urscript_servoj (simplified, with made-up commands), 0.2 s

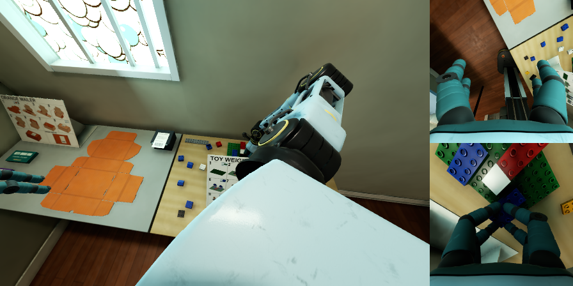R joints 25 91 -91 91 -89 25 -77, 199 -535 839, -2 1 -100, -23 -97 -1, 1, tips 20 -7 129, 19 10 130, -19 12 130, -19 -11 130. L joints 111 42 -93 100 -73 98 -31, 458 152 1266, 0 0 -100, 0 -100 0, 112, tips 19 66 131, 19 -66 131, -19 -66 131, -19 66 131. Torso joints 872. Base. Head -52 54. Camera 99 -59 1563, 36 -46 -81, -79 -62 0
right: servoj([0.4389, 1.5876, -1.5943, 1.5957, -1.5608, 0.4364, -1.3448])
right: rq_move(252)
right: set_thumb([0.020, -0.007, 0.129])
right: set_index([0.019, 0.010, 0.130])
right: set_middle([-0.019, 0.012, 0.130])
right: set_ring([-0.019, -0.011, 0.130])
left: servoj([1.9382, 0.7288, -1.6305, 1.7513, -1.2668, 1.7031, -0.5358])
left: rq_move(0)
left: set_thumb([0.019, 0.066, 0.131])
left: set_index([0.019, -0.066, 0.131])
left: set_middle([-0.019, -0.066, 0.131])
left: set_ring([-0.019, 0.066, 0.131])
set_torso([0.872])
set_base([0.000, 0.000, 0.0000])
set_head([-0.9064, 0.9415])

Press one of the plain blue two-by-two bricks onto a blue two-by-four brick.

right: servoj([0.4351, 1.5824, -1.5971, 1.5892, -1.5612, 0.4281, -1.3435])
right: rq_move(255)
right: set_thumb([0.018, 0.004, 0.124])
right: set_index([0.020, -0.011, 0.119])
right: set_middle([-0.018, -0.011, 0.118])
right: set_ring([-0.018, 0.011, 0.118])
set_base([0.000, 0.000, 0.0001])
set_head([-0.9040, 0.9408])
